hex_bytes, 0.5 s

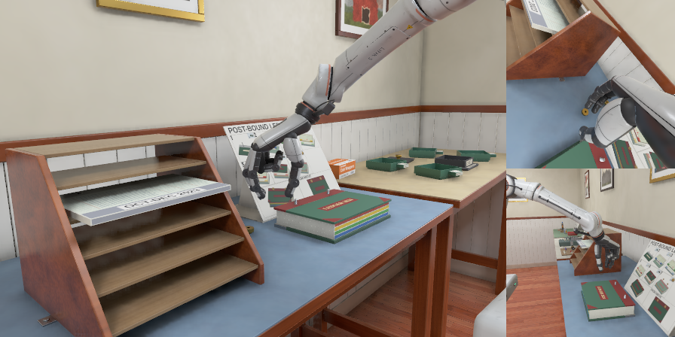R 49 231 958, 0 100 1, -100 0 7, 46, tips 21 33 176, 34 100 178, 9 100 178, -14 57 94, -30 56 85. Base. Camera 351, 0 18 98, 100 2 0

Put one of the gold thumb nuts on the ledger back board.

803807802800800800A9A800800800800800800800800800800800800800800800B0F9E3804
